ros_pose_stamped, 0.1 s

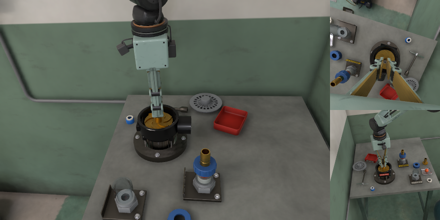R 830 590 942, 0 0 -100, -14 99 0, 12. Camera 941 -37 1426, -11 78 -61, 99 9 -6
pose: {position: {x: 0.8297, y: 0.5901, z: 0.9421}, orientation: {x: 0.070, y: -0.998, z: 0.001, w: 0.002}}
gripper: {position: 0.0116}

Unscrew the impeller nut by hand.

pose: {position: {x: 0.8297, y: 0.5900, z: 0.9430}, orientation: {x: 0.199, y: -0.980, z: 0.001, w: 0.001}}
gripper: {position: 0.0219}
